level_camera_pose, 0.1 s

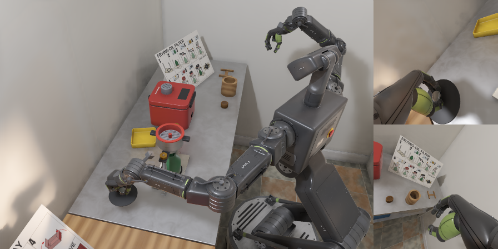R 440 705 1434, 1 100 -1, -58 1 82, 25, tips 15 27 124, 24 67 125, 6 67 125, -10 40 66, -21 39 59. L -253 961 739, 0 100 0, 85 0 -53, 20, tips 15 -28 124, 24 -62 125, 6 -64 125, -10 -40 59, -21 -40 53. Base. Camera 1049, 0 65 76, 100 0 0
R610676609501600499442501582025t500500500i500500500m500500500r500500500l500500500 L437740435500600500585500447020t500500500i500500500m500500500r500500500l500500500 B500500500

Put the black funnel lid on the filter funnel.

Rt500499500 L441729439500600500585500447004t502484495i499508497m500508497r500499498l500499499
